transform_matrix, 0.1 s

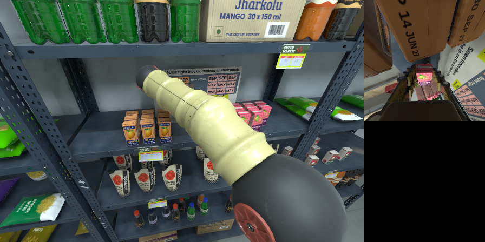R 587 19 56, 23 -64 -73, 94 -6 34, 45. Base. Head -10 32. Camera 64 177 393, 83 -15 -53, -17 -98 0
matrix: 0.265 0.937 0.228 0.587 0.766 -0.061 -0.639 0.019 -0.585 0.344 -0.734 0.056; gripper: 0.045
base: 0.000 0.000 0.000
head: -0.174 0.559

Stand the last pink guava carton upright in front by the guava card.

matrix: 0.368 0.877 0.310 0.571 0.797 -0.126 -0.591 0.008 -0.479 0.465 -0.745 0.065; gripper: 0.036
head: -0.176 0.561
